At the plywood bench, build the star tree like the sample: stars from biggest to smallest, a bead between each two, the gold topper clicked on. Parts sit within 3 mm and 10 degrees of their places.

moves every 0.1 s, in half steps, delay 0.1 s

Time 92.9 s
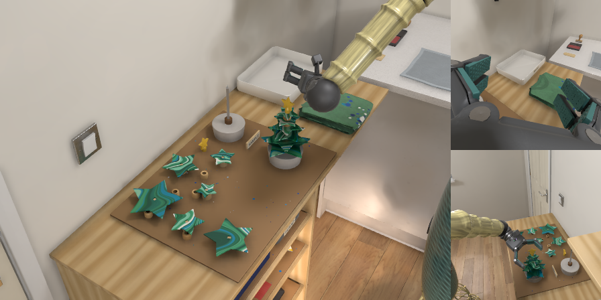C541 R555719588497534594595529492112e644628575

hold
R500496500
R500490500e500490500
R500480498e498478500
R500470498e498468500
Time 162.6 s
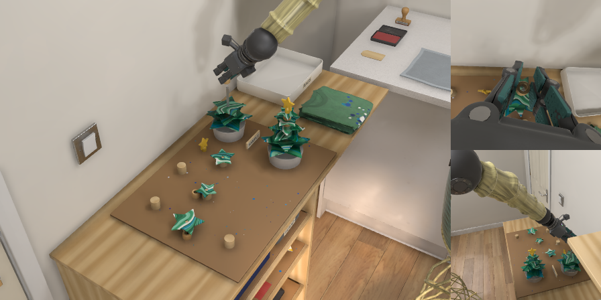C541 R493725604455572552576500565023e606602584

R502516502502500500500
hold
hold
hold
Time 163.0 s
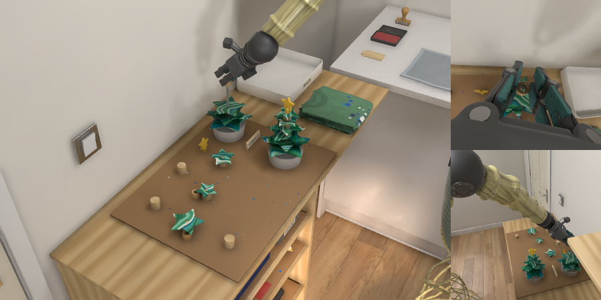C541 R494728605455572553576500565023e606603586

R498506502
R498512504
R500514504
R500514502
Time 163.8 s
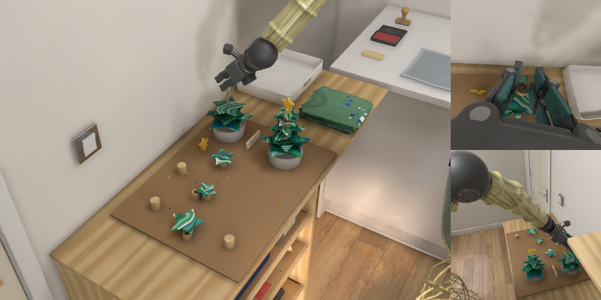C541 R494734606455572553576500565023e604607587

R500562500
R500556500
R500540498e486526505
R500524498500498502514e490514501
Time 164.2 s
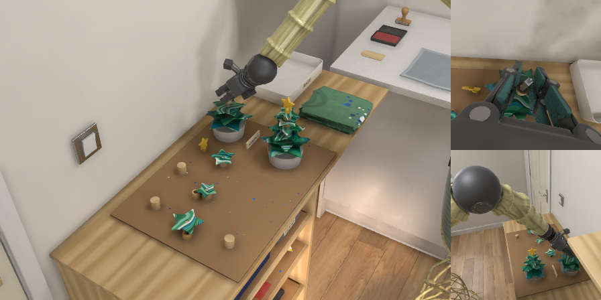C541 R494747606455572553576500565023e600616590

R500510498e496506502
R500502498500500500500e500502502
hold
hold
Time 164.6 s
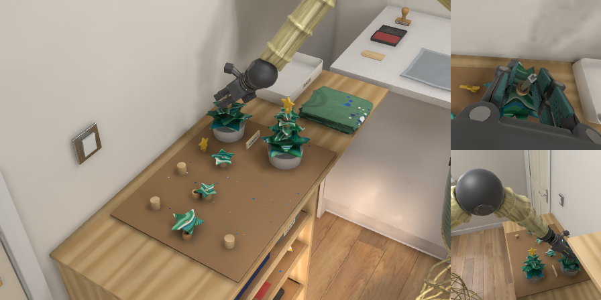C541 R494749606454572553575500566037e598618590

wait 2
R511484487
R524468471
R535460450500498500500
R542466432500494500536
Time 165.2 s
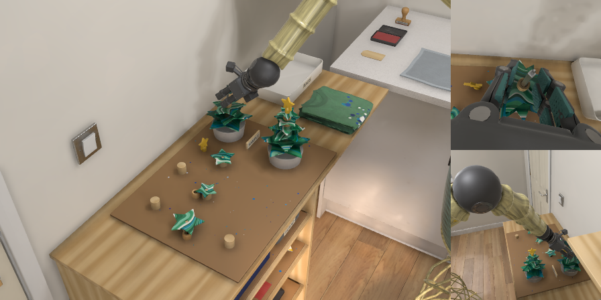C541 R496746603454572552575500566037e600615590

R535484416500488500500
R521504407500484500500e493486482
R506516400502480500500e479498477
R494518397502478500500e471508476
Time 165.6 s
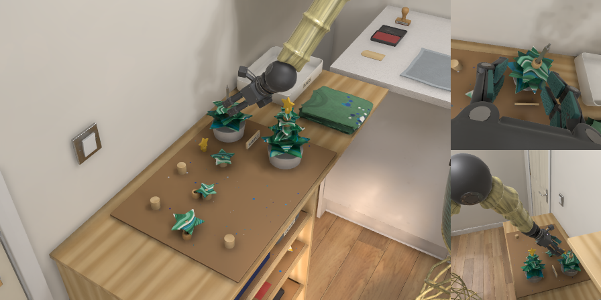C541 R503742585449571549570501572073e603609587

R482518399500478500500e467512476
R474518402500476502500e463516474
R465518406500476502500
R459518407500476502500
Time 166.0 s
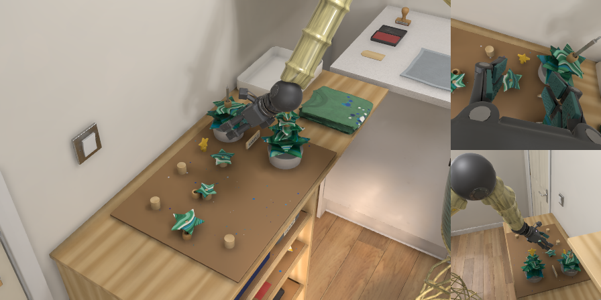C541 R500746564441570540556500583073e595611581

R453516409500476502500
R451516411502478502500e456522461
R449516411502478502500e454522457
R449516411500476502500e458526462
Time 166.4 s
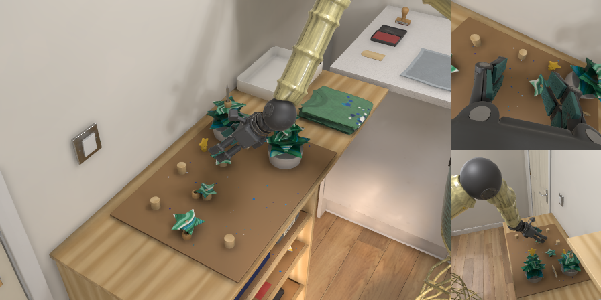C541 R490749544434569530541500591073e586616574

R449516413500476502500e462528466
R449518413500476502500e462530464
R449516415500476502500e464530462
R449516413500476502500e466532462
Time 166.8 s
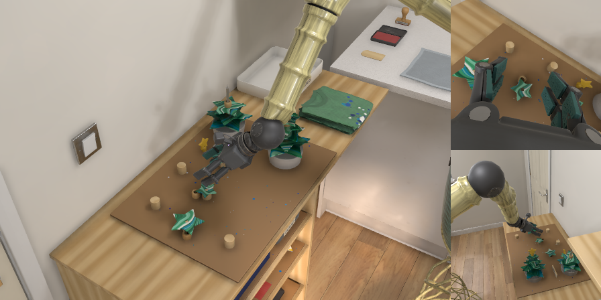C541 R478753525429568518525499597073e576622565

R449516411500478504500e466532462
R451518417500478504500e466534462
R458528435498482502500
R465536454498488500500
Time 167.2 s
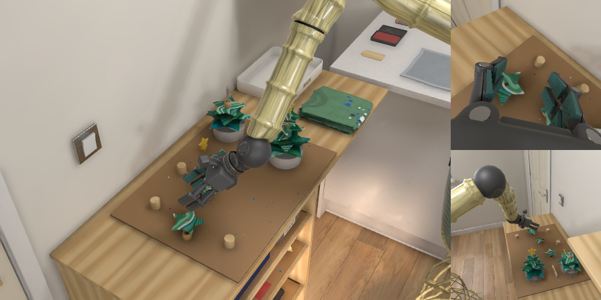C541 R467757506426567506508499600073e568629555

R475536477500492500500
R484528493
R494514500
R500504500
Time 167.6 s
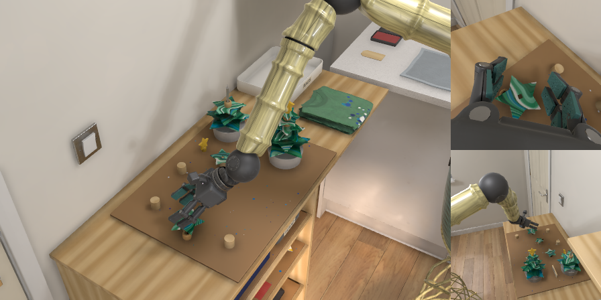C541 R461764499426567501502500600073e564637552

hold
hold
R496516504
R492530506
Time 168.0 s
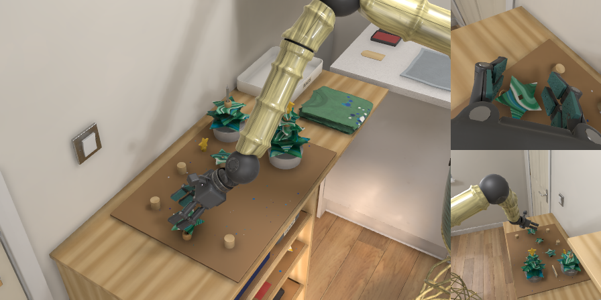C541 R460765499426567501502500600073e564638552

R490532503
R490528501
R494522500500498502500
R496512500e496514498
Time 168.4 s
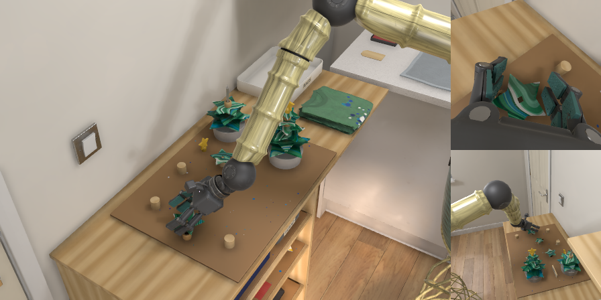C541 R458772500426567501501500600073e562644552

R498506502500500500500e498500494
hold
hold
R500500498500500500478
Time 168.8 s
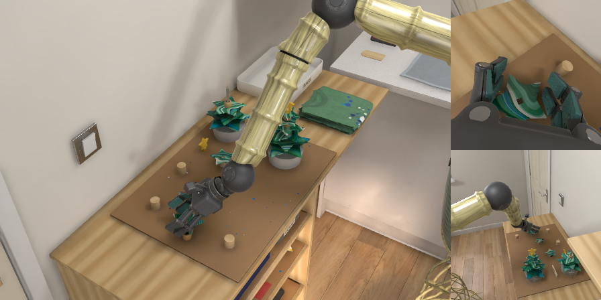C541 R458773500426567501501500600073e562646552

hold
hold
hold
hold
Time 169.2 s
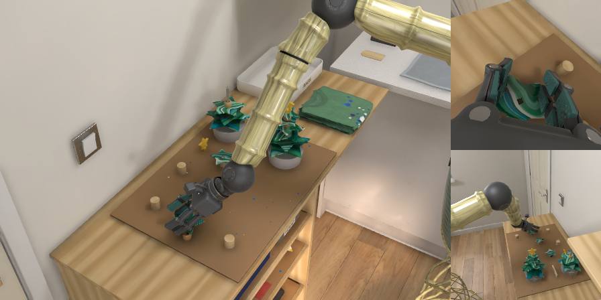C541 R458773500426567501501500600056e562646552

R502500500500500500494
hold
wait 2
R508478504
R515458513500502500500
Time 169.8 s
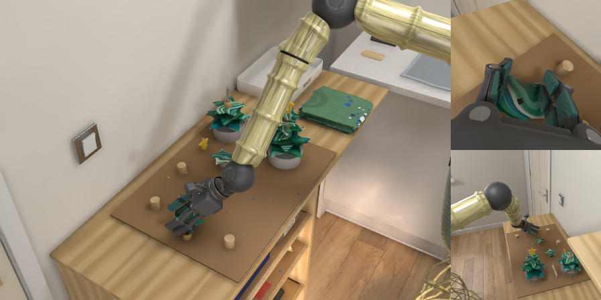C541 R458774500426567501501500600056e562646552

R522450541500506500500
R524452566500510500500
R521454583500510500500e536450542
R521458591500512500500e538450540
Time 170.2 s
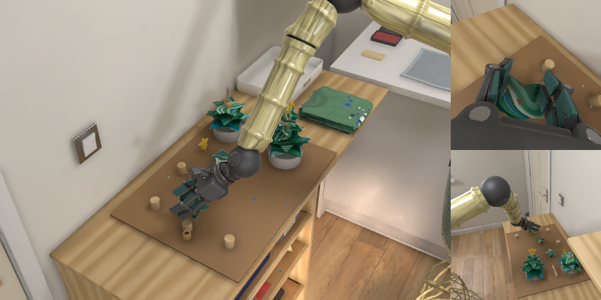C541 R463762510426567505506500600056e569634560

R523458591500512500500
R525456590500512498500
R523456591500512498500
R523456591500514500500e542456533
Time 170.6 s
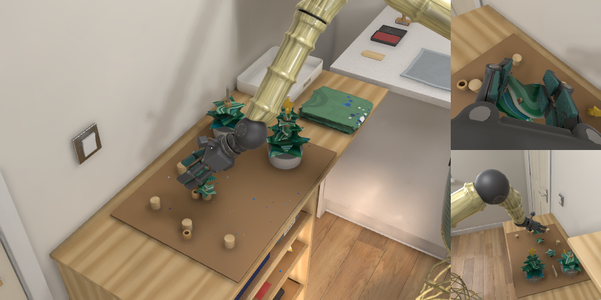C541 R467754528426567510514500599056e576627568

R523456591500514500500e544456531
R523456591502512500500e545456527
R525458592502512500500
R523456591500512500500
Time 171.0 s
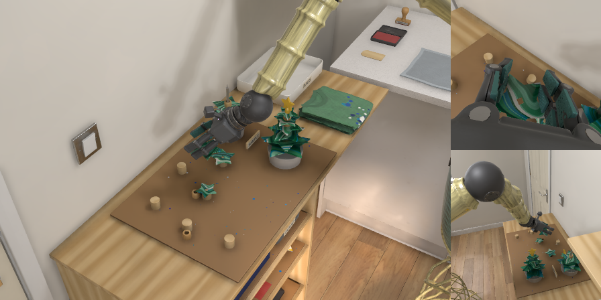C541 R473745548427567517523500597056e586618576

R523456591500512498500
R525458592500514498500e541460514
R525458592500514500500e541462514
R523460591500512500500e539468514
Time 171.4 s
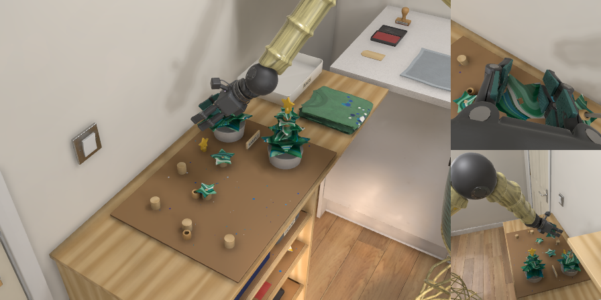C541 R478735569430567524532500595056e596609581

R524466596500514500500e539472514
R524470596502514500500
R525478594502514500500
R523486591500512500500
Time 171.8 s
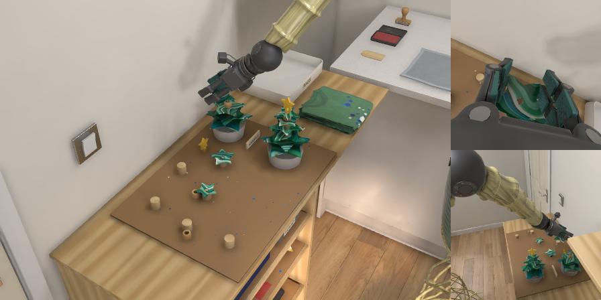C541 R484728589432567531541500591056e605604585

R520502577500510500500
R517514559500508500500e507510514
R508524533502506500500e497516510
R503524512e495520512
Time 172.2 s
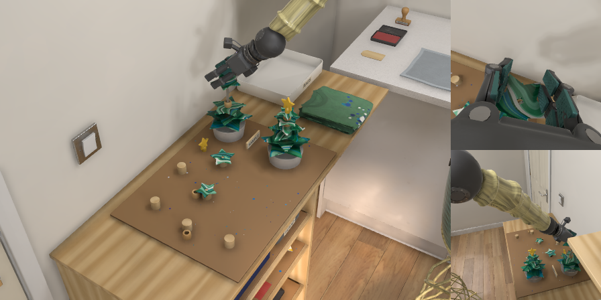C541 R488728606435567535548501588056e610604590

R500514500e496512508
Re500504504
hold
hold
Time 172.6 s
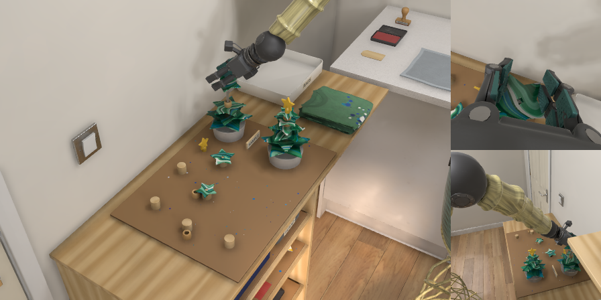C541 R489731608435566537549500587056e610607592

hold
hold
hold
R500500498
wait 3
R500502500
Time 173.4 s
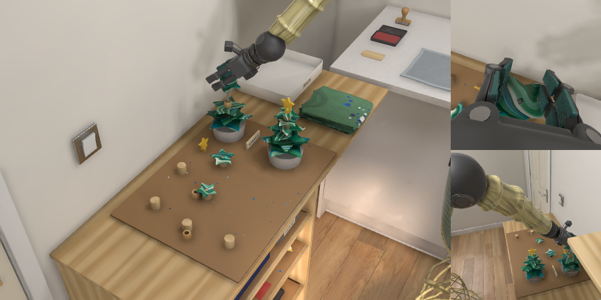C541 R489731608435566537549500587056e610607592

R500506500
R498510500
R498510500
R500510500
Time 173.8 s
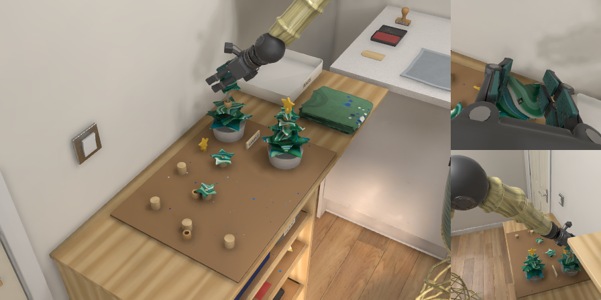C541 R488733608435567537549500587056e609608592

R502510498
R500510498
R500510498
R500508500
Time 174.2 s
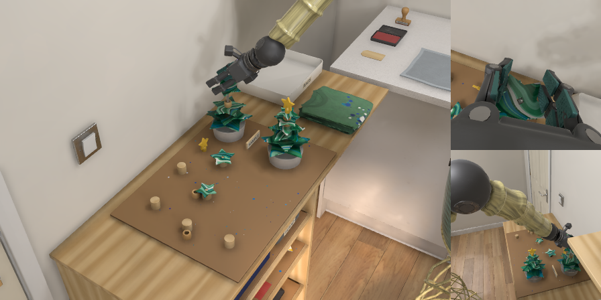C541 R489735608435566537549500587056e609610593

hold
hold
R500498498
hold
R500508498
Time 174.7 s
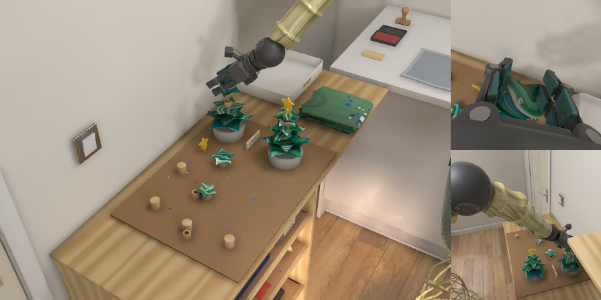C541 R489736608435566537549500587056e609611594

R500524498
R500538500
R500546500
R500544498
